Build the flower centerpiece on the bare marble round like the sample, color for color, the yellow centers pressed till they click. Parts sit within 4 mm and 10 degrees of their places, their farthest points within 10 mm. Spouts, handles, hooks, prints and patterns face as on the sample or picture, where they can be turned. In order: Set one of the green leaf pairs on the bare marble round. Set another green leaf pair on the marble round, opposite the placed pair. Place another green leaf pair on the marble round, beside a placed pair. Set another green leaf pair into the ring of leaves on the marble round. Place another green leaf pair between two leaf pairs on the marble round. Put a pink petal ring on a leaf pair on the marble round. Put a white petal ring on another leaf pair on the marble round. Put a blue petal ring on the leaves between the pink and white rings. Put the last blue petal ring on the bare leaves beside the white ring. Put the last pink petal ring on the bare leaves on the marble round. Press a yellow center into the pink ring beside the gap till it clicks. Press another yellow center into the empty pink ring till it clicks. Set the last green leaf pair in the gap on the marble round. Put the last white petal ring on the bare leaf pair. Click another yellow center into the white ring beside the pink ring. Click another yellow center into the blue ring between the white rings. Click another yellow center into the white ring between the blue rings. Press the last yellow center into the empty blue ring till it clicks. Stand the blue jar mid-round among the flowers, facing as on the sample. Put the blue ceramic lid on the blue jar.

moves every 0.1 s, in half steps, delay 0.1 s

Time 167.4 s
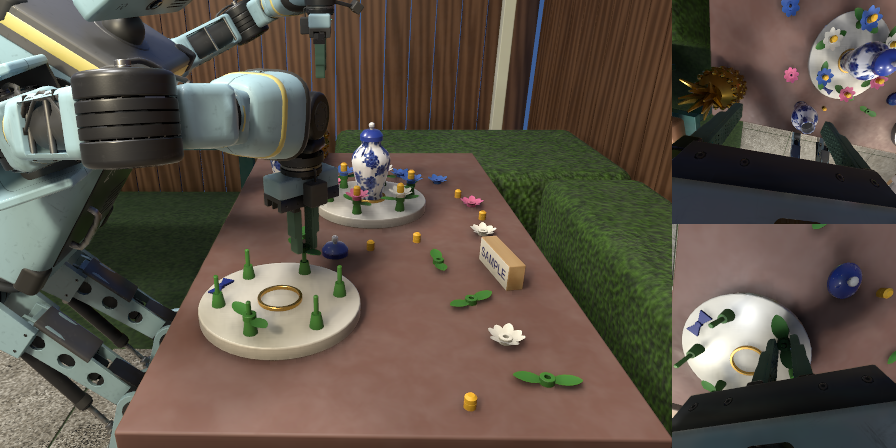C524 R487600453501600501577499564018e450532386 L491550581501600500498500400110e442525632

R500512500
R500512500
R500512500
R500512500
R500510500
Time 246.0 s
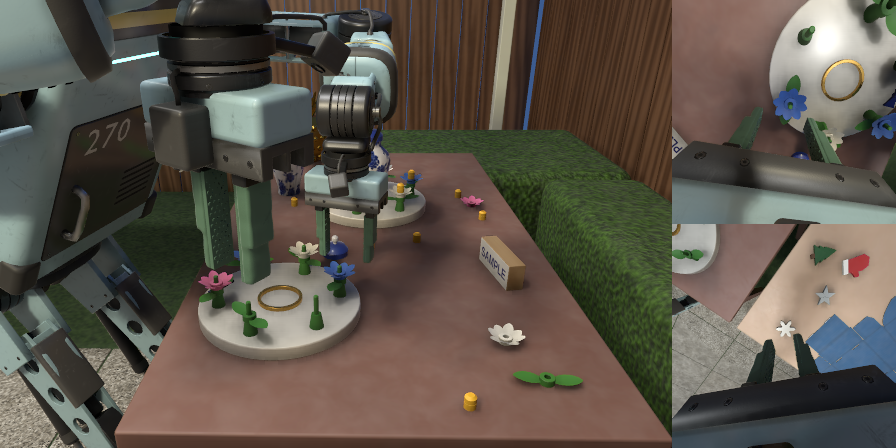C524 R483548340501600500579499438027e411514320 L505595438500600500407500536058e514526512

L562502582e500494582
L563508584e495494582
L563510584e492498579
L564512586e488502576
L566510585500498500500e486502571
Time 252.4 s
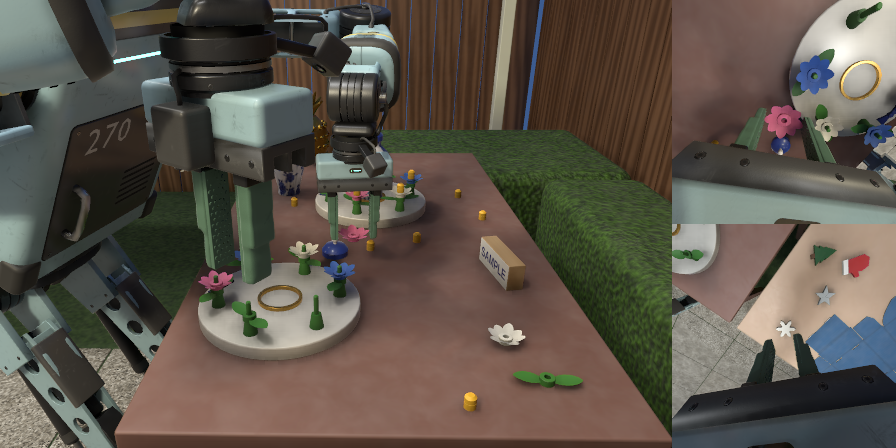C524 R483548340501600500579499438027e411514320 L505593447500600500400500490049e514525525

L430498419498482501500e491504406
L430498419498482501500e486500408
L426498420500480500500
L425498418500480500500
L428502420498480501500
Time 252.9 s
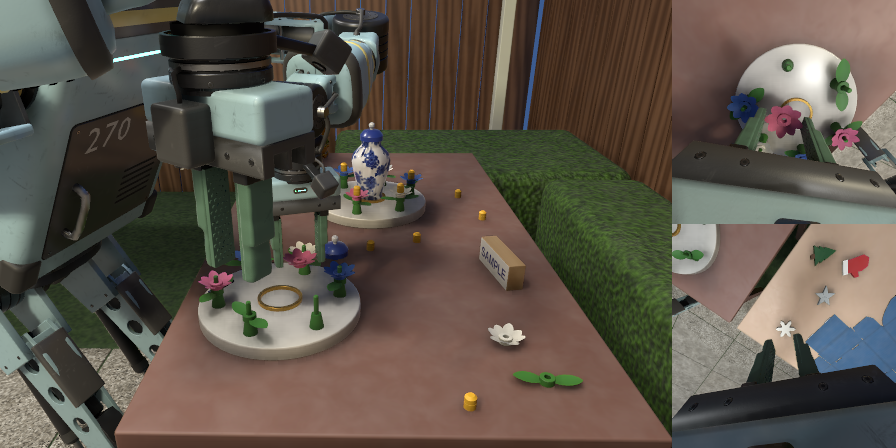C524 R483548340501600500579499438027e411513320 L485593425500600500404500473049e511526499

L432504424498480501500
L448510442500484500500e467506431
L463516459500490500500
L483512479
hold
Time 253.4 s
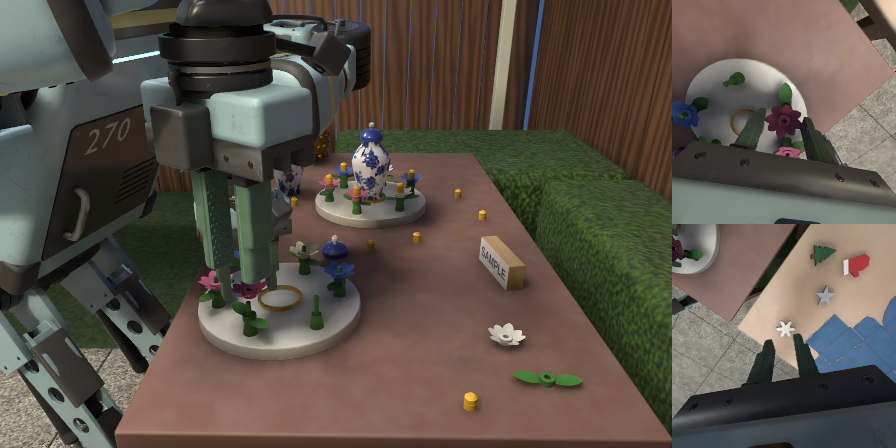C524 R483548340501600500579499438027e411514320 L471595409500600500409500460049e503529479

hold
L500500500
hold
L502502499
L502506499
L502508499
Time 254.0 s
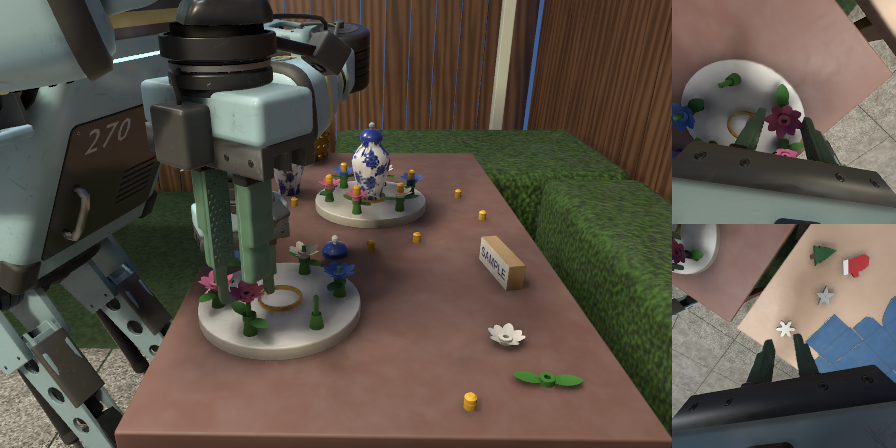C524 R483548340501600500579499438027e411514320 L471596409499600500408499460049e502529478

L500510500
L500512500
L500512500
L500510500
L500512500
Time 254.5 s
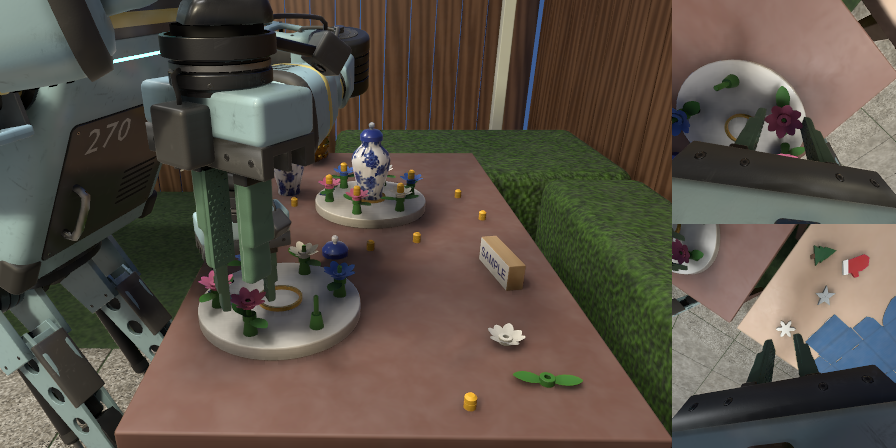C524 R483548340501600500579499438027e411514320 L471599409500600500408499460049e502531478

L500512500
L500512500
L500512500
hold
hold
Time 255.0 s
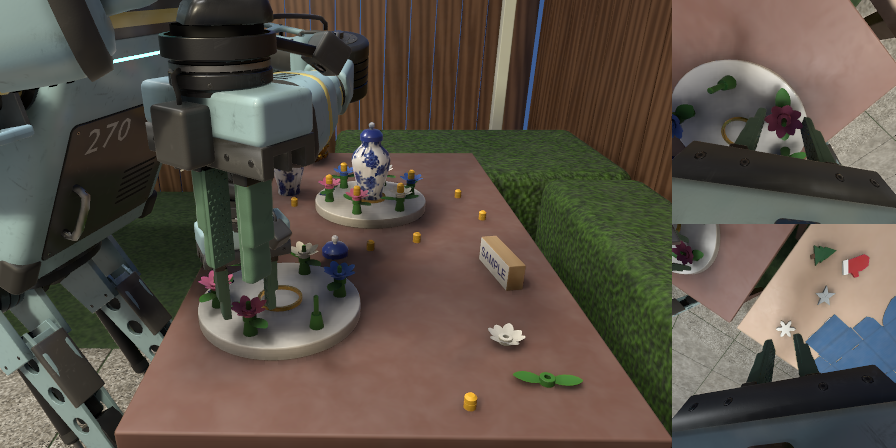C524 R483548340501600500579499438027e411514320 L471602409499600500408499460049e502533478

L500502500500500500509
hold
L500502500
hold
L500498500
L500484500
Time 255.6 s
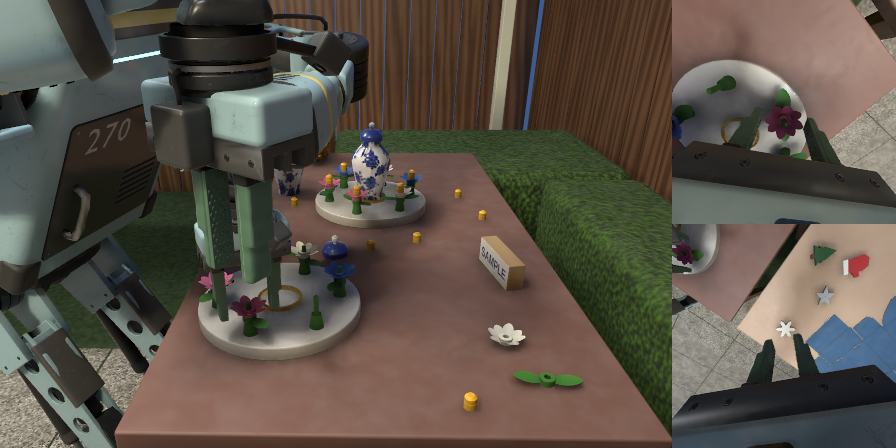C524 R483548340501600500579499438027e411514320 L471602409499600500408499460058e502533478

L503466501
L518462518
L539470542500500500470e529474549
L558480562
L569492573
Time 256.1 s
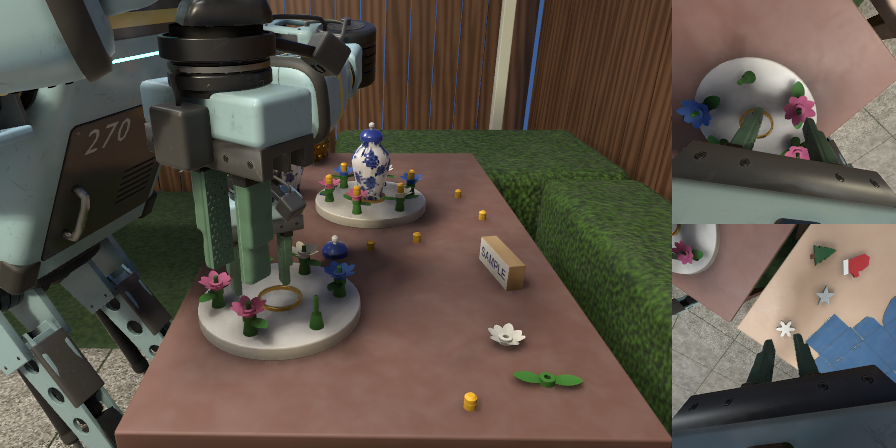C524 R483548340501600500579499438027e411514320 L476594415500600499408500460048e505529484

L573498578
L573502578
L575502577e520490589
L577502576e514488587
L579502576e508492583
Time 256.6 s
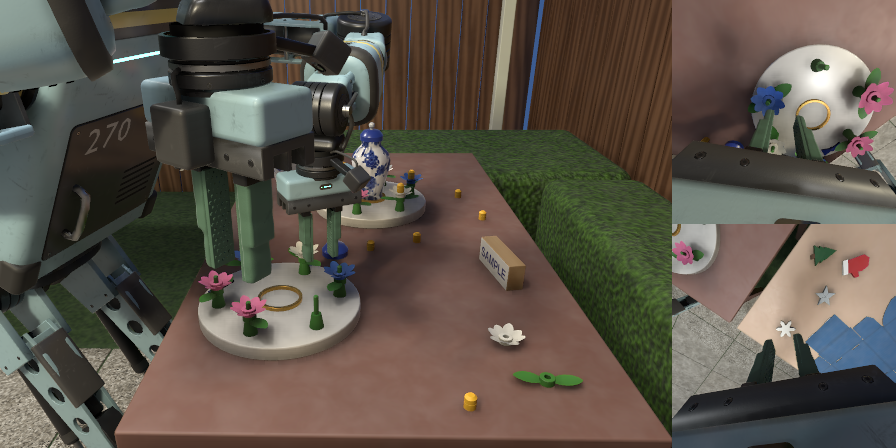C524 R483548340501600500579499438027e411514320 L496594436500600499408499460028e513527508

L579506576e504498583
L578504574e499498576
L578506574e496500573
L577506572e492500570
L578510574e491500562
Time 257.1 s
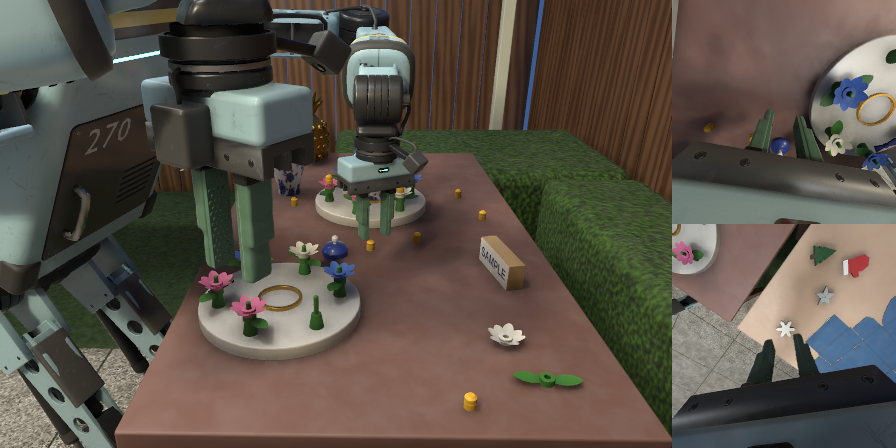C524 R483548340501600500579499438027e411514320 L517595455500600499408499460028e514526530

L578510574
L577510572
L577512572
L576514574
L576516573e491502530
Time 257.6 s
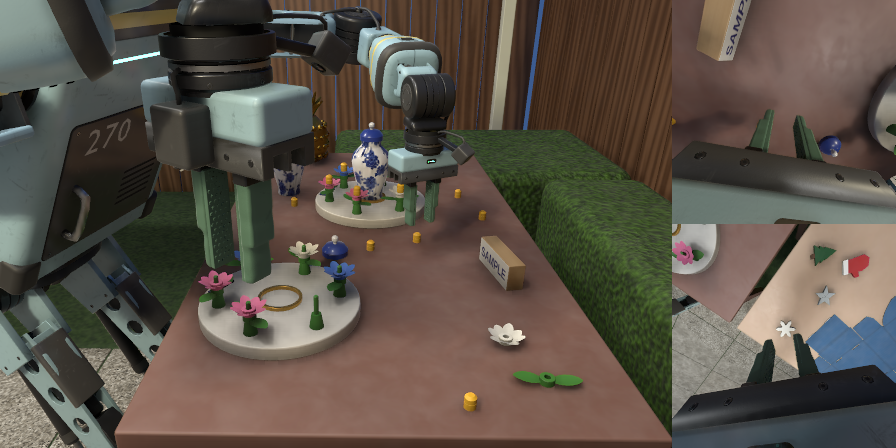C524 R483548340501600500579499438027e411514320 L539598475499600499408499460028e511527544

L576516573e492502523
L575518577e491506521
L572520579
L570520579
L567516578
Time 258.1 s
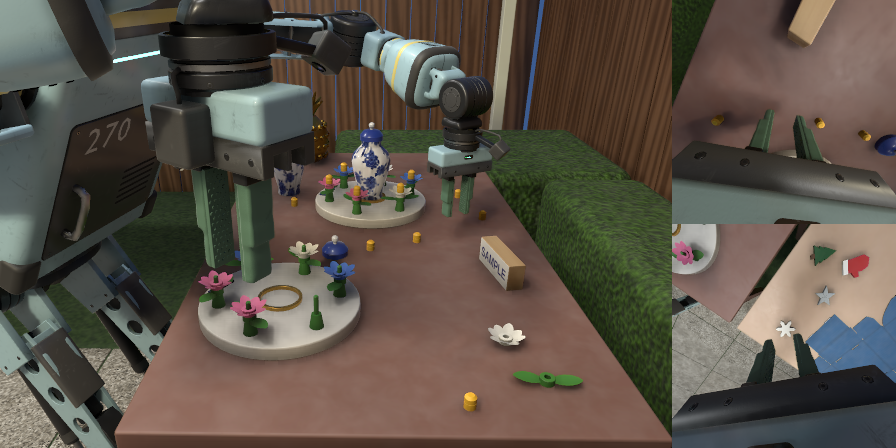C524 R483548340501600500579499438027e411514320 L559603495500600499408499460028e508529551

L565512579
L563512578
L552514563e505508485
L539516542
L523512523
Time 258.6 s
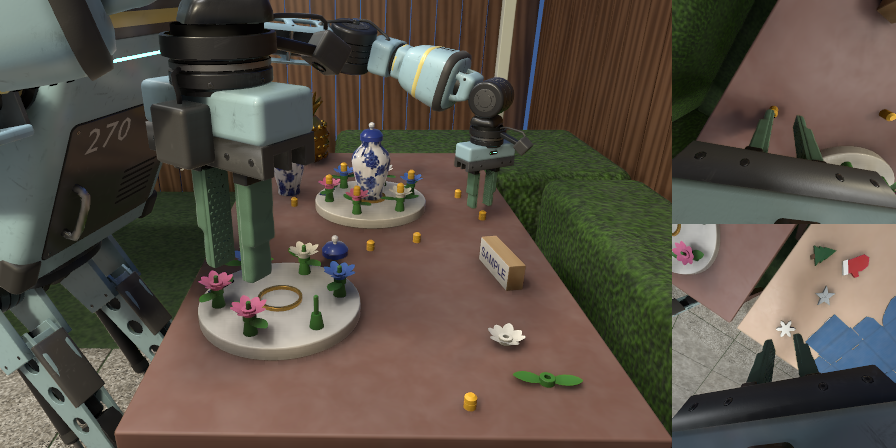C524 R483548340501600500579499438027e411514320 L575607515500600498408499460028e508532550

hold
hold
hold
L502512499
L502526499
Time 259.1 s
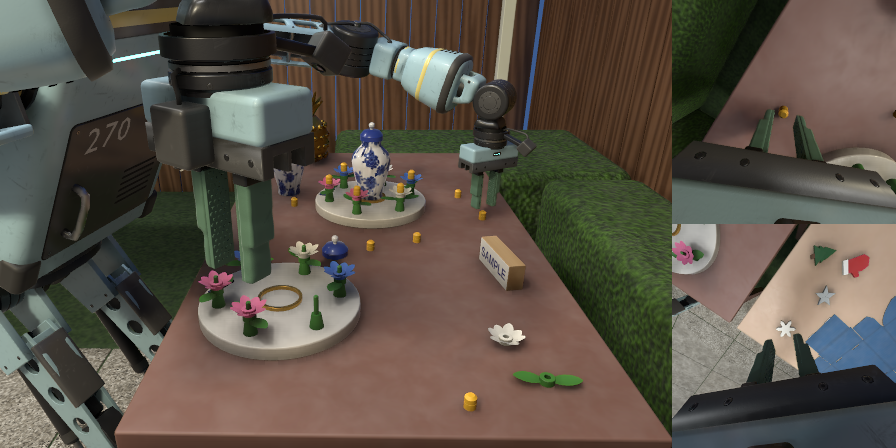C524 R483548340501600500579499438027e411514320 L577608517500600498408500460028e509534548

L500530500
L500522500
L500512500
hold
hold
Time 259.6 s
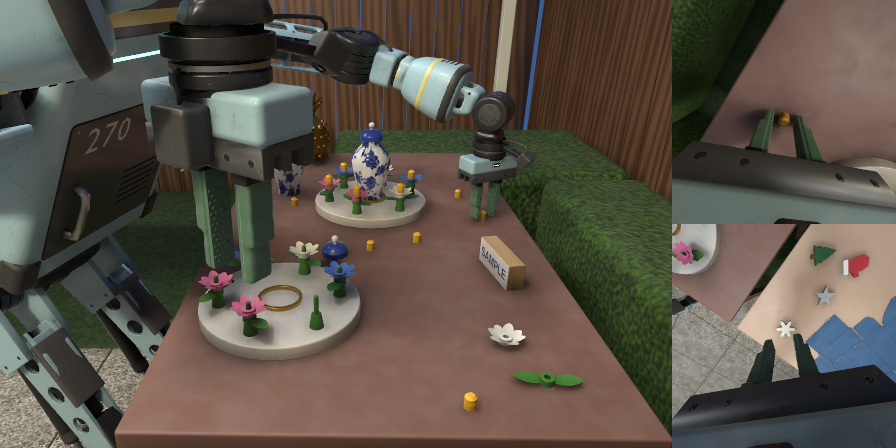C524 R483548340501600500579499438027e411514320 L577613517500600498409500460028e509537546

L500500500500500500478
hold
hold
hold
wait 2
L500484500
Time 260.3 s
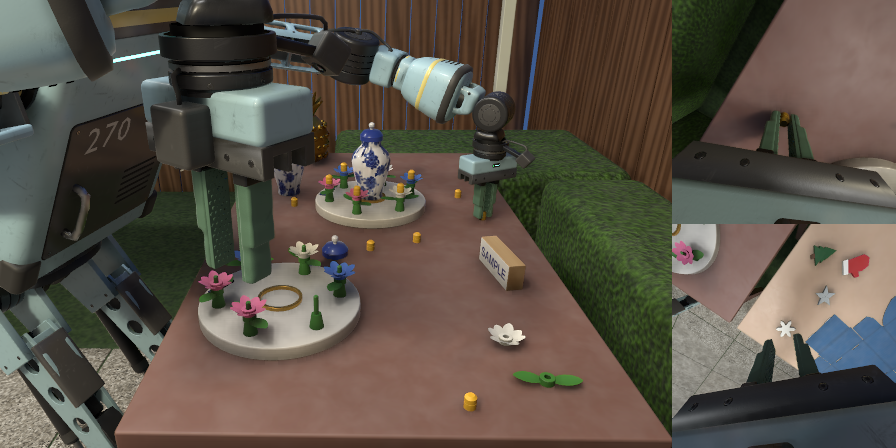C524 R483548340501600500579499438027e411514320 L577613517500600498409500460013e509537546

L497470497
L482458482
L461454464
L443458446e491466532
L428470435e493470525
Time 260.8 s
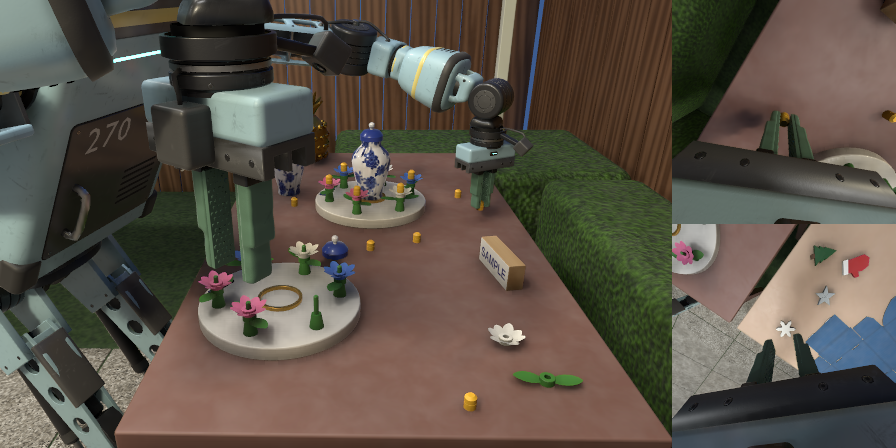C524 R483548340501600500579499438027e411514320 L573605513501600499408500460013e508532551

L422476426
L424478426
L425482423
L426484420e508488484
L428486420
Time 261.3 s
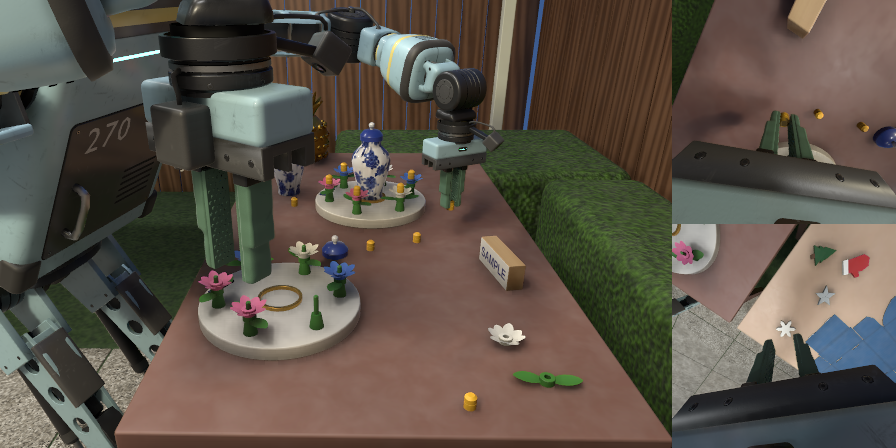C524 R483548340501600500579499438027e411514320 L553599494500600499409500460013e507527554

L427486418
L428486420
L430488419e515492453
L430490419e516492444
L429488417e515494437
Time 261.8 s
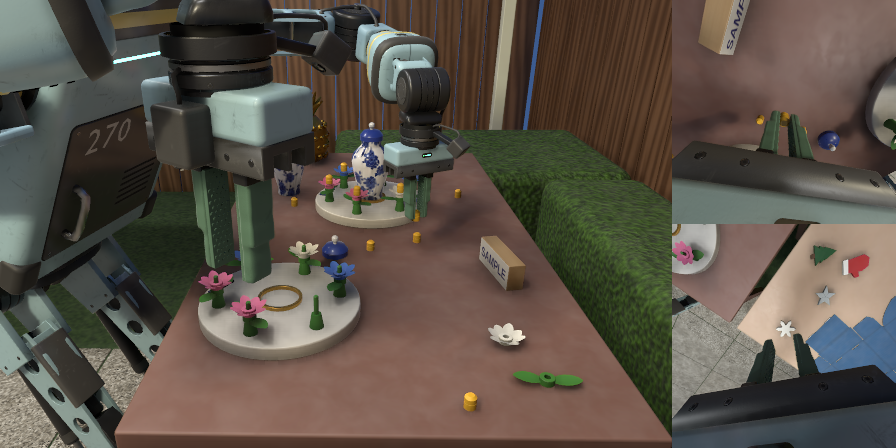C524 R483548340501600500579499438027e411514320 L533595472500600499409500460013e511525545

L428490420e514498434
L426490420e511498433
L424492421e508500430
L427494422e504500420
L425496423
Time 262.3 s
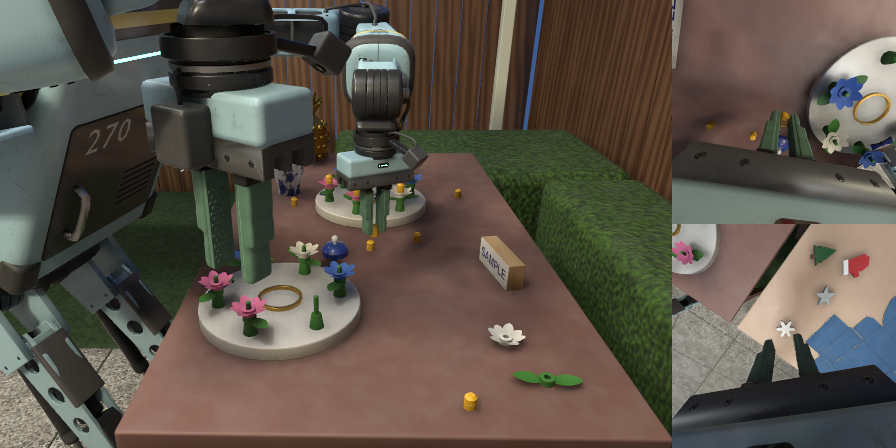C524 R483548340501600500579499438027e411514320 L513592451500600499409500460013e514524527

L421496424
L421496424
L421498424
L419500425e480502411
L419502425e474500411
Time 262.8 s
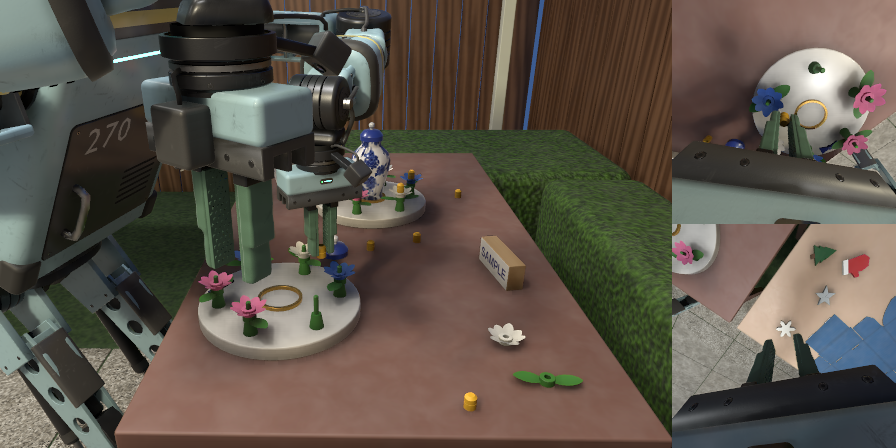C524 R483548340501600500579499438027e411514320 L492592430500600500408500460013e512526504

L424504427e468504412
L430508430e466510417
L444516443
L462516460
L481510480
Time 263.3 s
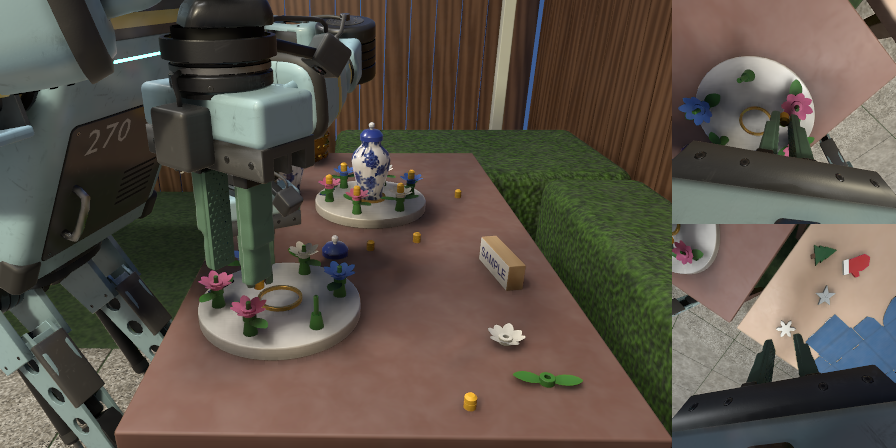C524 R483548340500600500579500438027e411514320 L473594412500600500408500460013e504527481

L495504493
hold
hold
hold
L500502500
L500506500
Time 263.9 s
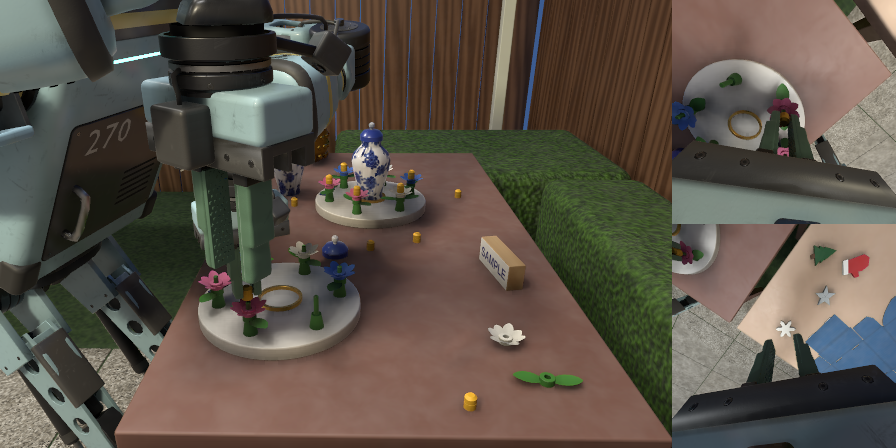C524 R483548340501600500579499438027e411514320 L470595409500600500408499460013e502529478

L500510500
L500510500
L500510500
L500512500
hold
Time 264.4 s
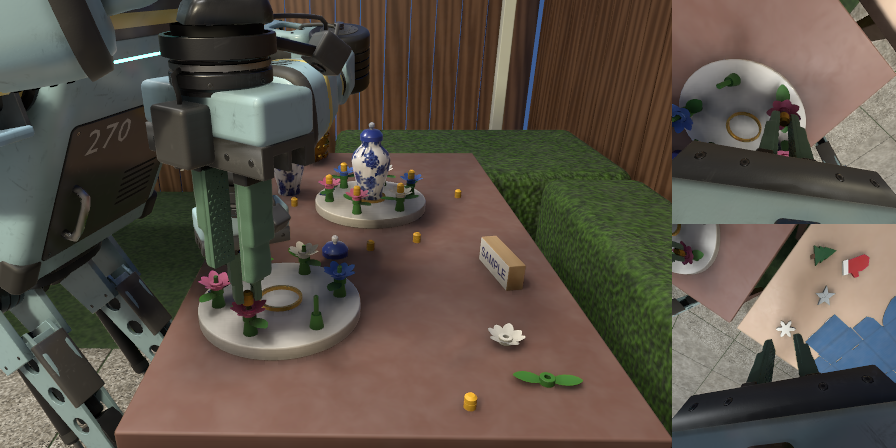C524 R483548340501600500579499438027e411514320 L470597409500600500408499460013e502530478

hold
hold
L500508500
L500516500
L500516500
L500518500
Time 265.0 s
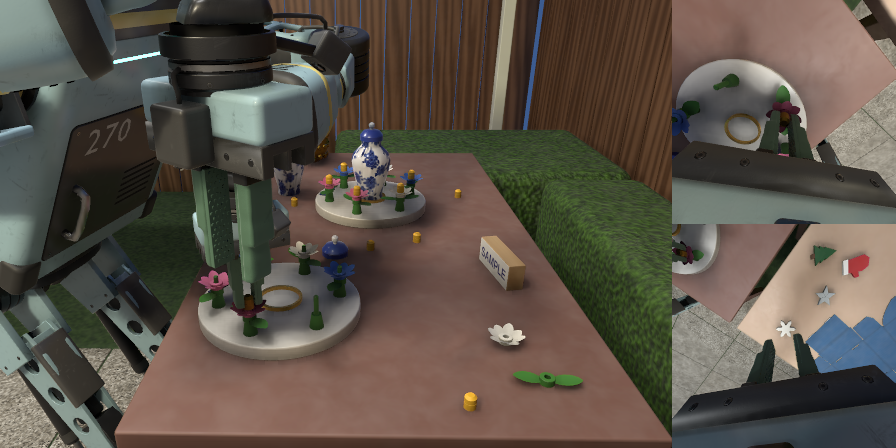C524 R483548340501600500579499438027e411514320 L471599409500600500408500460013e502531478

L500520500
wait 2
L500508500
L500500500
L500498500
hold
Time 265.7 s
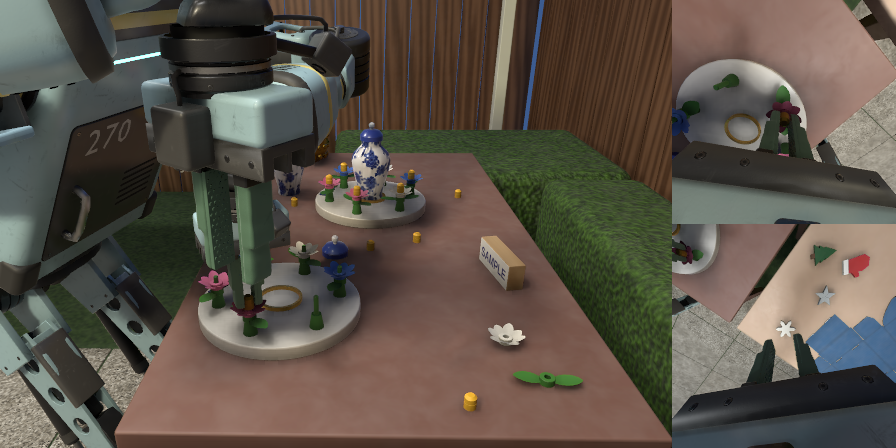C524 R483548340501600500579500438027e411514320 L471599409500600500408500460013e502531479

hold
hold
L499498498500500500510
L500498500500500500509
L500498500
hold
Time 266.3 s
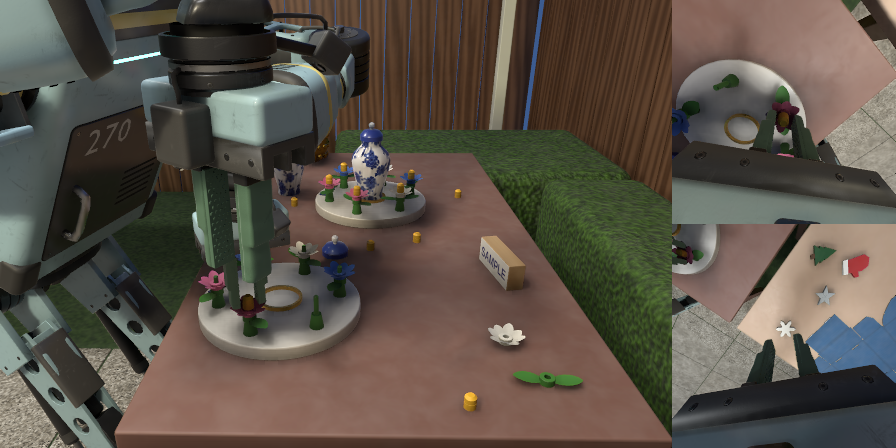C524 R483548340501600500579499438027e411514320 L470598409500600500408499460022e502531478

L500498500
L500484500
L503468503e503476503
L517462521
L533468543500500500506
